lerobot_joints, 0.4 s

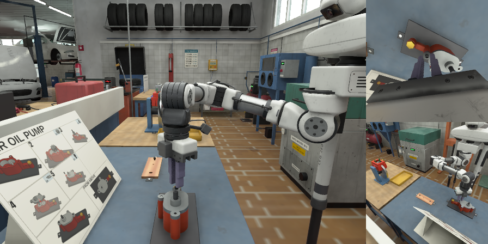R joints 33 100 -82 109 102 -94 35, 668 182 94, 0 0 -100, -68 74 0, 17. Torso joints 534. Base. Camera 605 741 383, 8 -97 -23, -100 -8 0
{"j1.pos": 32.7, "j2.pos": 100.1, "j3.pos": -81.9, "j4.pos": 109.1, "j5.pos": 102.2, "j6.pos": -94.0, "j7.pos": 35.1, "grip.pos": 15, "t1.pos": 534.4, "forward.pos": 0.0, "left.pos": 0.0, "turn_left.pos": 0.0}

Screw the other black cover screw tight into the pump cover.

{"j1.pos": 34.3, "j2.pos": 101.3, "j3.pos": -77.6, "j4.pos": 107.1, "j5.pos": 104.7, "j6.pos": -97.9, "j7.pos": 23.1, "grip.pos": 19, "t1.pos": 533.9, "forward.pos": 0.0, "left.pos": 0.0, "turn_left.pos": 0.0}
